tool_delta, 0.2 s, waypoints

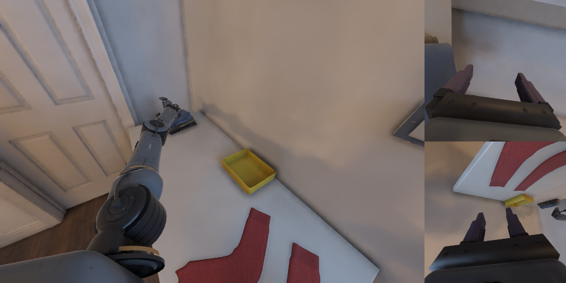R 312 426 -36, 11 57 81, -99 0 13, 46. L -359 430 982, -60 13 79, -8 -99 10, 94. Base. Head 80 38. Camera 598, 0 62 79, 100 0 0

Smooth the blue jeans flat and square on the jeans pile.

R500500500 L490501500500498500500 B500500500
